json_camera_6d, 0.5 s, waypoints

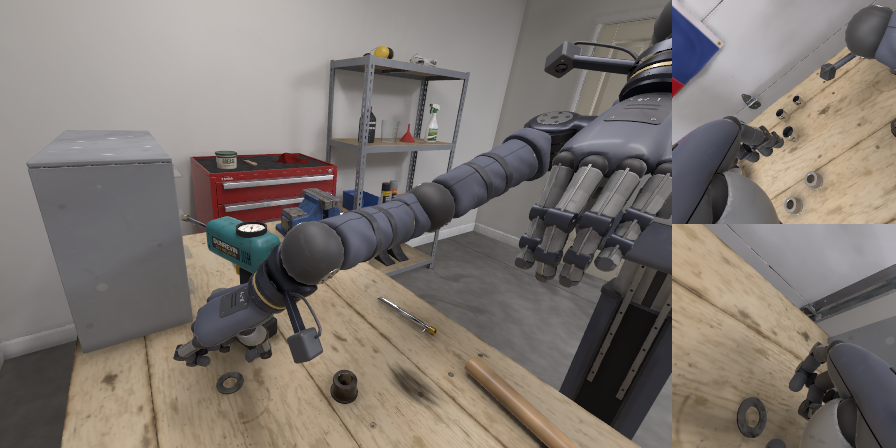R -153 197 441, -14 79 60, -97 1 -24, 29, tips 16 17 107, 16 77 108, 6 44 75, -10 40 66, -21 39 60. L 212 20 286, -6 93 36, 83 -16 53, 96, tips 15 12 123, 21 -106 124, 4 -106 125, -13 -107 122, -28 -104 102. Camera 387, 6 -93 -36
{"right": {"position": [-0.153, 0.197, 0.441], "rotation": [0.200, 0.618, -0.761, -0.970, 0.013, -0.244], "gripper": 0.029, "thumb": [0.016, 0.017, 0.107], "index": [0.016, 0.077, 0.108], "middle": [0.006, 0.044, 0.075], "ring": [-0.010, 0.040, 0.066], "little": [-0.021, 0.039, 0.060]}, "left": {"position": [0.212, 0.020, 0.286], "rotation": [-0.551, -0.331, 0.766, 0.832, -0.155, 0.532], "gripper": 0.096, "thumb": [0.015, 0.012, 0.123], "index": [0.021, -0.106, 0.124], "middle": [0.004, -0.106, 0.125], "ring": [-0.013, -0.107, 0.122], "little": [-0.028, -0.104, 0.102]}}

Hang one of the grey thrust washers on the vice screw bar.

{"right": {"position": [-0.152, 0.198, 0.441], "rotation": [-0.205, 0.436, -0.876, -0.978, -0.127, 0.166], "gripper": 0.029, "thumb": [0.016, 0.017, 0.107], "index": [0.015, 0.077, 0.108], "middle": [0.006, 0.044, 0.075], "ring": [-0.010, 0.040, 0.066], "little": [-0.021, 0.039, 0.060]}, "left": {"position": [0.212, 0.019, 0.287], "rotation": [-0.551, -0.332, 0.766, 0.832, -0.155, 0.532], "gripper": 0.096, "thumb": [0.015, 0.012, 0.123], "index": [0.021, -0.106, 0.124], "middle": [0.004, -0.106, 0.125], "ring": [-0.013, -0.107, 0.122], "little": [-0.028, -0.104, 0.102]}}
